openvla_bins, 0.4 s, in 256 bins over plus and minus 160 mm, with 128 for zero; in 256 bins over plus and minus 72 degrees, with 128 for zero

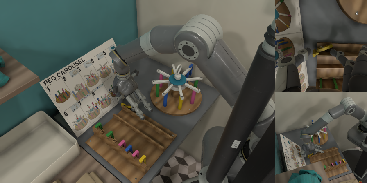R -53 61 1088, 5 74 67, 76 41 -51, 63, tips 0 -45 176, 30 125 157, 0 41 178, -30 125 156. Base. Camera 847, -4 -70 -71

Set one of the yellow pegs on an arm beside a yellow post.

126 119 120 128 124 122 106 128 128 128 128 128 128 128 128 128 128 129 127 128 128 128
